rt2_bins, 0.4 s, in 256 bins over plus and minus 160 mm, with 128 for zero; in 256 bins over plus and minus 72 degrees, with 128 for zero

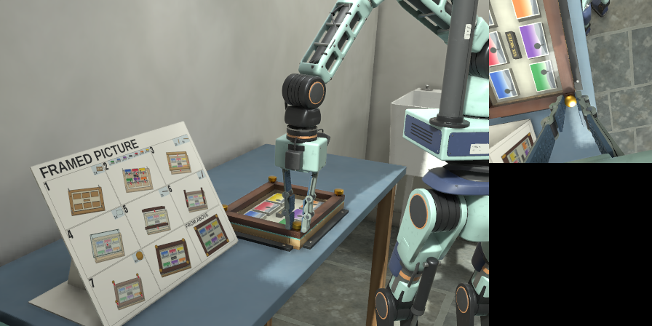R -188 513 63, 0 -1 -100, -55 -84 1, 23. Base. Camera -1239 781 516, 95 -13 -29, -13 -99 2

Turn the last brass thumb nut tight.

0 128 128 128 128 128 128 186 128 128 128
